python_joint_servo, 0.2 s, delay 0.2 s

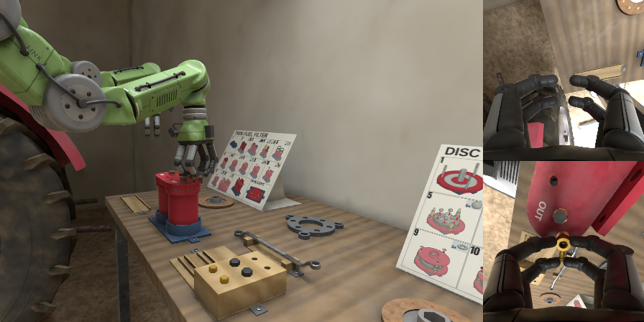R joints -21 7 26 78 118 144 114, 503 -57 959, 3 -7 -100, 89 46 0, 16, tips 18 -16 131, 18 16 130, -18 7 131, -18 -13 131. L joints 30 15 54 38 51 -136 97, 529 458 1032, 0 0 -100, -24 -97 0, 15, tips 19 15 131, 18 -16 131, -18 -15 131, -18 16 131. Torso joints 834. Base. Camera 195 -734 1109, 54 83 -14, 84 -54 2
right.servo_j([-0.365, 0.128, 0.450, 1.369, 2.060, 2.520, 1.994])
right.gripper.move(0.016)
right.move_thumb(0.018, -0.016, 0.131)
right.move_index(0.018, 0.016, 0.130)
right.move_middle(-0.018, 0.007, 0.131)
right.move_ring(-0.018, -0.013, 0.131)
left.servo_j([0.527, 0.268, 0.938, 0.658, 0.895, -2.378, 1.699])
left.gripper.move(0.015)
left.move_thumb(0.019, 0.015, 0.131)
left.move_index(0.018, -0.016, 0.131)
left.move_middle(-0.018, -0.015, 0.131)
left.move_ring(-0.018, 0.016, 0.131)
torso.move(0.834)
base.move(0.000, 0.000, 0.000)

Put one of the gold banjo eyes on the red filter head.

right.servo_j([-0.362, 0.134, 0.415, 1.377, 2.102, 2.468, 2.026])
right.gripper.move(0.001)
right.move_thumb(0.018, -0.012, 0.129)
right.move_index(0.018, 0.012, 0.128)
right.move_middle(-0.018, 0.000, 0.126)
right.move_ring(-0.018, -0.008, 0.128)
left.move_thumb(0.019, 0.016, 0.131)
